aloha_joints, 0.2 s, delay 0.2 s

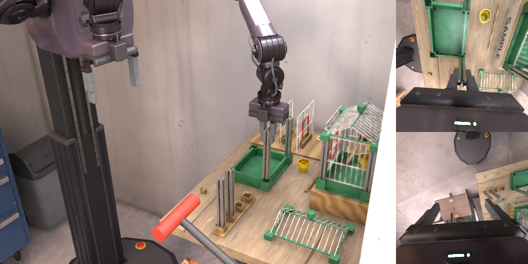R joints 132 46 -116 122 -79 26 162, 405 -183 479, 0 0 -100, 0 100 0, 110. L joints 84 40 -117 77 -59 2 48, 522 276 190, -1 0 -100, 99 17 -1, 18. Torso joints 934. Base. Camera 1199 -756 863, -61 64 -47, 74 67 -4
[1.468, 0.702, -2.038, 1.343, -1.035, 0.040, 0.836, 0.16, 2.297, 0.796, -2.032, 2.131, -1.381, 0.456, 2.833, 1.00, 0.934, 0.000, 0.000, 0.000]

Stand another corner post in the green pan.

[1.419, 0.673, -2.044, 1.290, -0.996, 0.028, 0.822, 0.00, 2.297, 0.796, -2.033, 2.131, -1.381, 0.456, 2.833, 1.00, 0.934, 0.000, 0.000, 0.000]
